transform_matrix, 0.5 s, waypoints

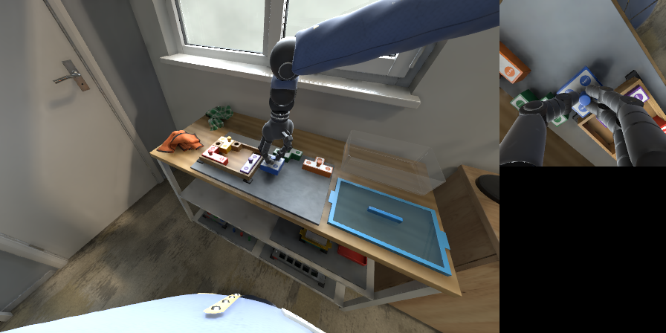R 647 46 86, 1 0 -100, -52 86 0, 9, tips 0 -16 176, 15 14 178, -15 15 178. Camera 135 17 545, 68 18 -71, 25 -97 0
matrix: -0.857 -0.515 0.005 0.647 -0.515 0.857 0.000 0.046 -0.004 -0.003 -1.000 0.086; gripper: 0.009; thumb: 0.000 -0.016 0.176; index: 0.015 0.014 0.178; middle: -0.015 0.015 0.178

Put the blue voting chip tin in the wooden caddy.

matrix: -0.856 -0.516 -0.004 0.641 -0.516 0.856 0.001 0.096 0.003 0.003 -1.000 0.142; gripper: 0.000; thumb: 0.000 -0.005 0.172; index: 0.015 0.006 0.175; middle: -0.015 0.006 0.175
